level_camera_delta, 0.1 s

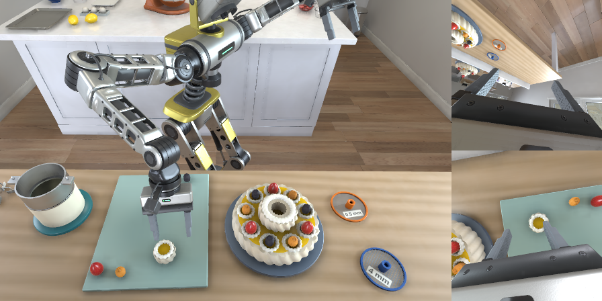R -120 588 318, 5 93 -37, -99 0 -12, 66. L 380 307 863, 35 79 -51, 83 0 56, 110. Camera 692, 1 70 72, 100 -1 0

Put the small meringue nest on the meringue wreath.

R477516494499509501500 L500500500500500500500
